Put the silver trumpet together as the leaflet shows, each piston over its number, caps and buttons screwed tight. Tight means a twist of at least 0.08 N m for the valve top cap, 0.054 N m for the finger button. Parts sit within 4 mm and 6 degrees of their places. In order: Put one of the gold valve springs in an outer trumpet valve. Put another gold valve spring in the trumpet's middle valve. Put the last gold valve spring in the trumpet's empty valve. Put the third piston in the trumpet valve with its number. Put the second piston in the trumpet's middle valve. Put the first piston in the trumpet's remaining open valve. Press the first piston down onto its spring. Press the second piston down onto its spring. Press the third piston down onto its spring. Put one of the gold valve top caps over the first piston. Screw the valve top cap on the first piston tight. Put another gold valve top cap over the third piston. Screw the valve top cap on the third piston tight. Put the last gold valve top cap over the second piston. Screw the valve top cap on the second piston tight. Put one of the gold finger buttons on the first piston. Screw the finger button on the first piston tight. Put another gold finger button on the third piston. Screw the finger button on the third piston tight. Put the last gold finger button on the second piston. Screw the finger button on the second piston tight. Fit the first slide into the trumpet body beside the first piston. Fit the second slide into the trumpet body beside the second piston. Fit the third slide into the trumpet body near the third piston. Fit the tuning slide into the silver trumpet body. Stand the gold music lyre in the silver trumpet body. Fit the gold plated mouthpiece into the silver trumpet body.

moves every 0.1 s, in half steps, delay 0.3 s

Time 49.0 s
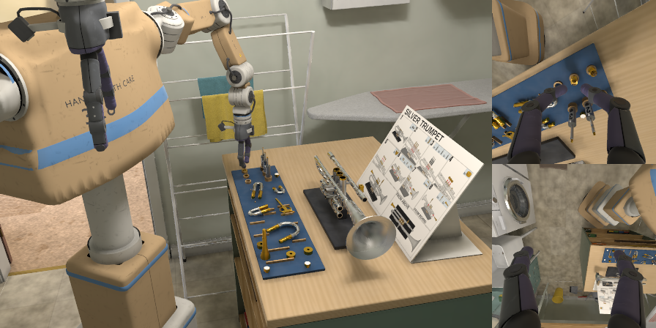C526 R455557400500600500484500599126t500426646i500574647e400493389 L495686617500600500527500596020t500519646i500482646e479561618

L496504498500500500500
L498500500t500496500i500504500
Lt500497500i500504500
Lt500494498i500510497
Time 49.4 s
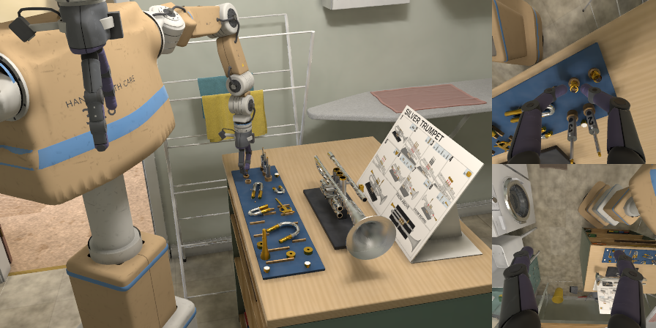C526 R455557400500600500484500599126t500426646i500574647e400493389 L494690617500600501528499596017t500517646i500483646e482564616

Lt500485493i500522489
Lt500480490i500528484
L496488498t500485493i500522489
L498472498t500487494i500519491
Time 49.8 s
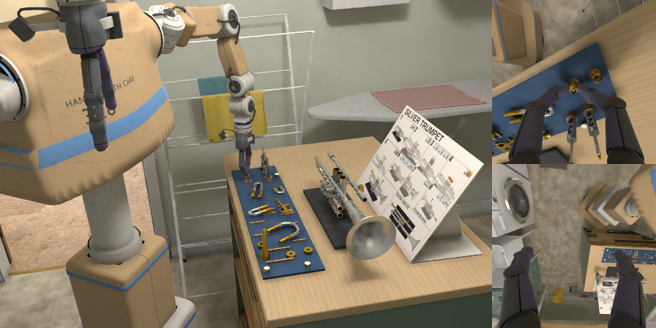C526 R455557400500600500484500599126t500426646i500574647e400493389 L495690617500600500527500596009t500513645i500488646e482564616

L508452488500504500500t500488495i500517492
L522440474500506500500t500489496i500515494
L539436459500508500500t500490496i500514494
L555434445500510500500
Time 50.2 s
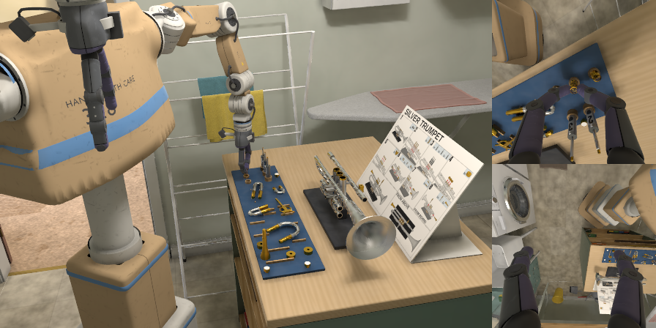C526 R455557400500600500484500599126t500426646i500574647e400493389 L495686617500600501528499596007t500512645i500488645e478561618

L563440435500510500500t500491496i500514494
L569444431500510500500i500513495
L573448427500510500500
L575450423500510500500
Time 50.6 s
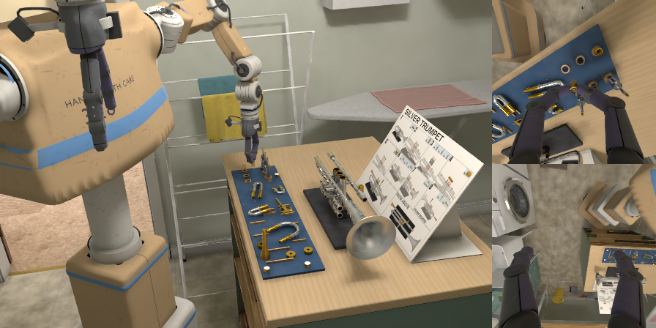C526 R454557400500600500484500599126t500426646i500574647e400493389 L504673607501600501534499594008t500512645i500488646e476557619

L575454423500510502500t500492497i500513495
L577456421500510502500
L579458421500508500500
L579460421500508500500i500512495
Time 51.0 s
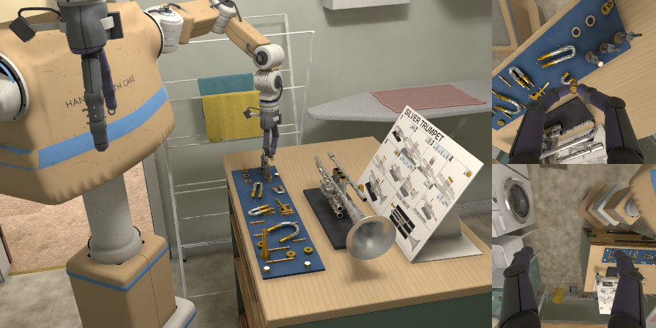C526 R455557400500600500484500599126t500426646i500574647e400493389 L522661590500600500542500591008t500512645i500488646e486560614

L579462421500510500500
L577466419500510500500e575500421
L575474421502510498500e571488413
L575478421502512498500e566480403
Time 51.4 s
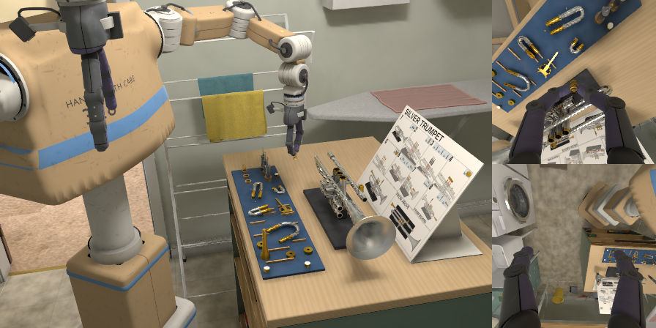C526 R455557400500600500484500599126t500426646i500574647e400493389 L538654575500600500547500588008t500512645i500488646e501563602

L569490429500512498500e556482403
L557502443500510498500e543494411
L537510461500508498500e525506434
L516516480e515512460
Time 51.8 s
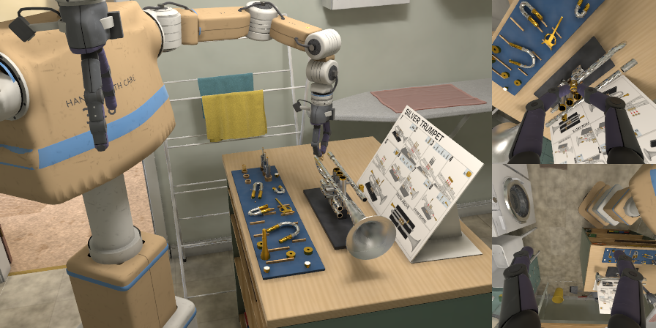C526 R455557400500600500484500599126t500426646i500574647e400493389 L557650556500600500555500584008t500512645i500488646e515560582

L504514494500502498500
L498506498
L496500500
hold
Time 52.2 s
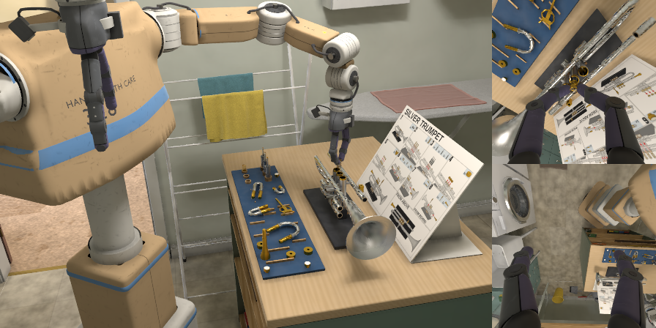C526 R455557400500600500484500599126t500426646i500574647e400493389 L562653551500600500558500581008t500512645i500488646e519561573

hold
hold
hold
hold
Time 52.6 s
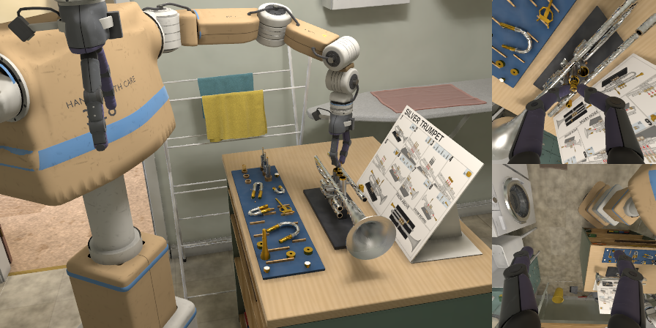C526 R455557400500600500484500599126t500426646i500574647e400493389 L562654551501600500558499581008t500512645i500488646e519561573

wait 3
L496504500500500502500
L496510500
L496514500
L496514498t500494497i500509496
L496512500t500498499i500503499
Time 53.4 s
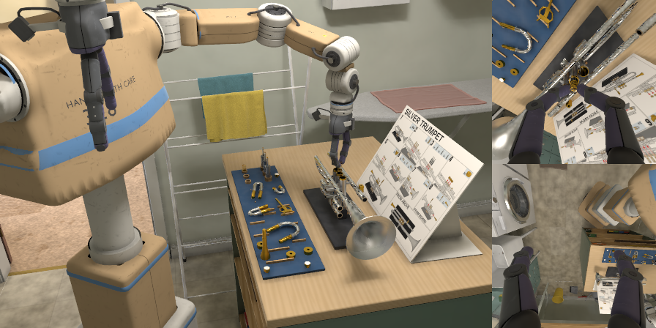C526 R455557400500600500484500599126t500426646i500574647e400493389 L562655551500600500558500581008t500512645i500488646e519562572

L496510500t500501500i500499500
Lt500503500i500497500
Lt500504500i500496500
hold
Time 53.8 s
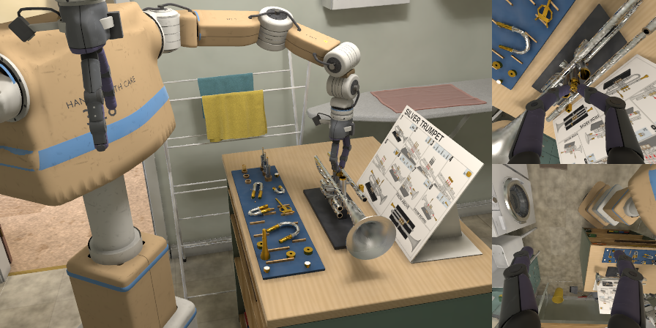C526 R455557400500600500484500599126t500426646i500574647e400493389 L562658551499600500558500581009t500513645i500487646e519564571

Lt500502500
Lt500502500i500498500
hold
hold
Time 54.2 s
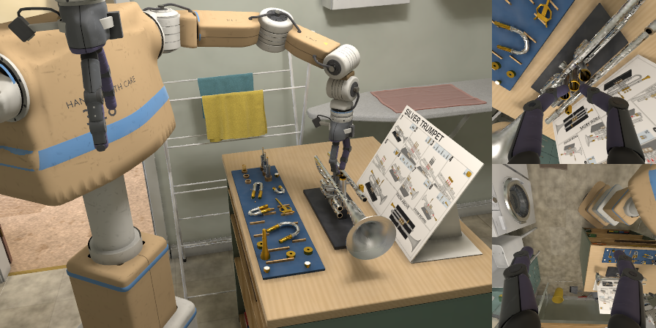C526 R455557400500600500484500599126t500426646i500574647e400493389 L562659551500600500558500581017t500517645i500483646e519564571

L494488502
L488472506500498500500
L470470524500494500500
L449478551500492500500
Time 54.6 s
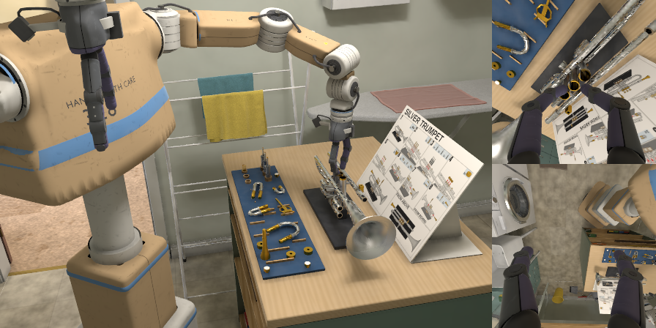C526 R455557400500600500484500599126t500426646i500574647e400493389 L562658551500600500558500581020t500519646i500482646e519564572

L431492571500490500500
L423502581500490500500
L421508583500490502500
L423512579500490502500
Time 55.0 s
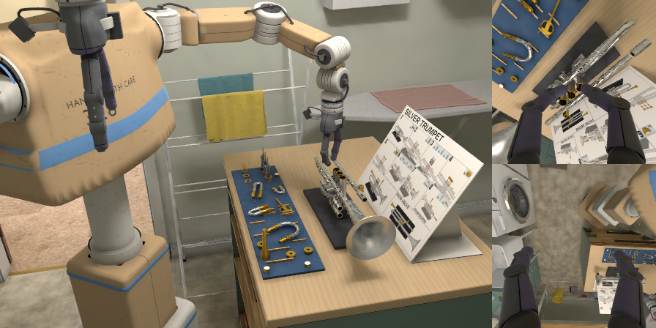C526 R454557400500600500484500599126t500426646i500574647e400493389 L553654561500600500554500584020t500519646i500482646e512561587

L421516579500492502500
L419518581500492500500
L421518581500492500500
L423518581500492500500
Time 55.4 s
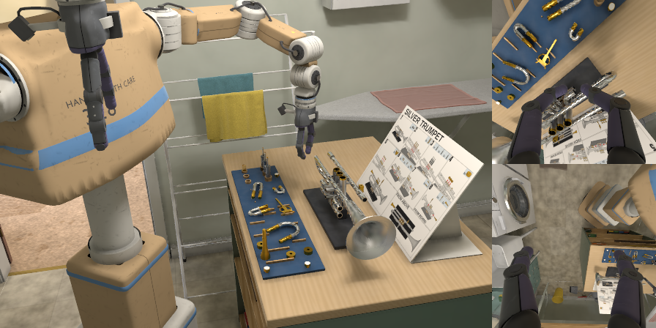C526 R455557400500600500484500599126t500426646i500574647e400493389 L535658581500600500547500588020t500519646i500482646e498561605

L423522581500490500500
L423524579500490500500
L421524581500492500500
Re504498502 L423526579500492500500e440492523
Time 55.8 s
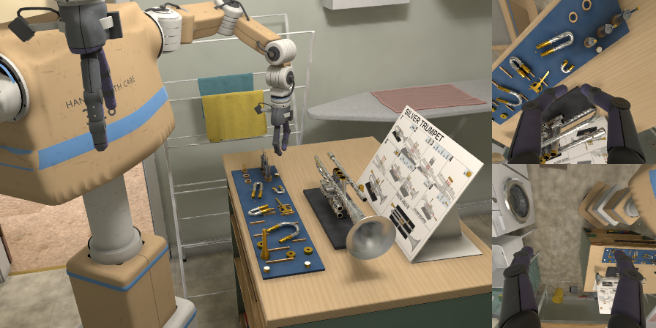C526 R454557400500600500484500599126t500426646i500574647e400493389 L521663597500600500542500591020t500519646i500482646e483559616

L423530577500490500500
L427532575500490500500
L435532567500492500500
L449530553500492500500
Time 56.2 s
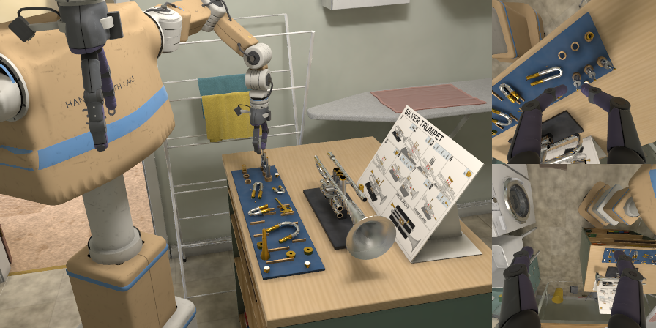C526 R454557400500600500484500599126t500426646i500574647e400493389 L505669614499600500535500594020t500519646i500482646e470557621

L465526535502494500500e512500498
L480520518502496500500e520502496
L490510506500496498500e516500498
L494504500
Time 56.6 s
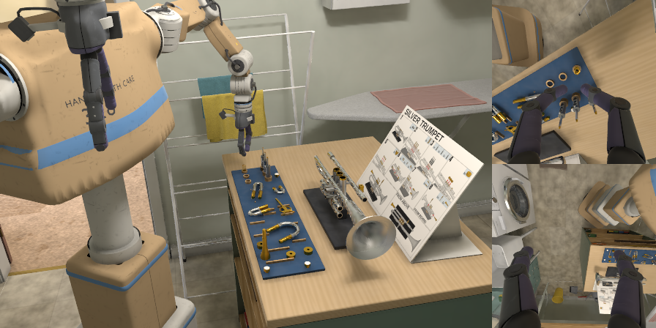C526 R454557400500600500484500599126t500426646i500574647e400493389 L494676626499600500530500595020t500519646i500482646e468557622

L496500500
hold
hold
Le510498498
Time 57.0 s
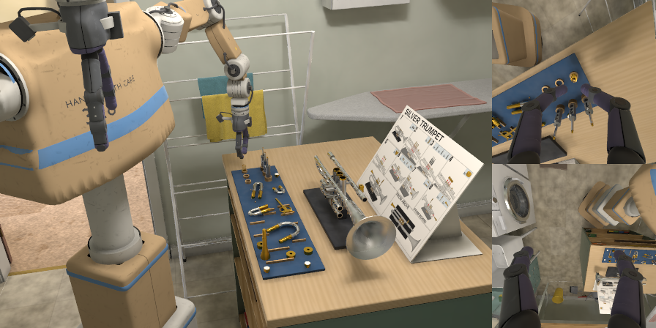C526 R455557400500600500484500599126t500426646i500574647e400493389 L493679627500600500528500596020t500519646i500482646e470557621

hold
L498498498
hold
hold
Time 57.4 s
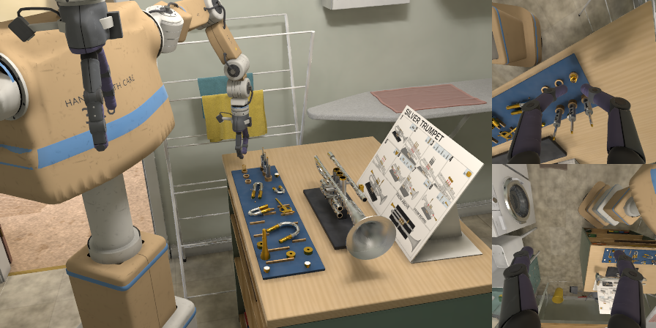C526 R455557400500600500484500599126t500426646i500574647e400493388 L493679627500600500528500596020t500519646i500482646e471556621

L496498500
L498512500
L498528498
L498536498
L498536498
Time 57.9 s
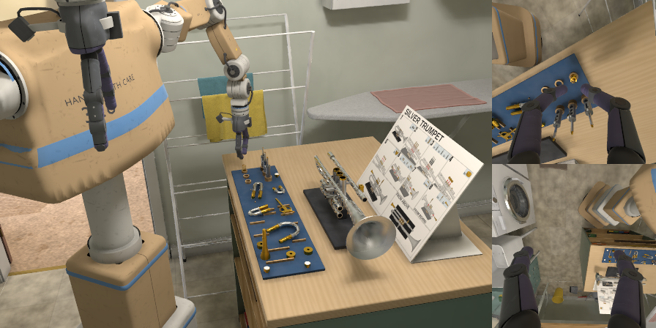C526 R454557400500600500484500599126t500426646i500574647e400493388 L493680627500600500528500596020t500519646i500482646e473557620

L498528498
L496520498t500496500i500504500e518522488
L496510498e506514494
L496504500e502508498
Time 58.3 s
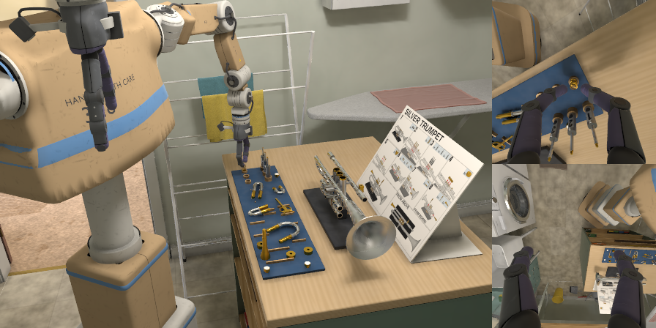C526 R455557400500600500484500599126t500426646i500574647e400493388 L493688627500600500528500596020t500519646i500482646e481563616

Lt500501500i500500501e502504498
Lt500494498i500510497
Lt500497500i500503500
L498496498t500493498i500511496
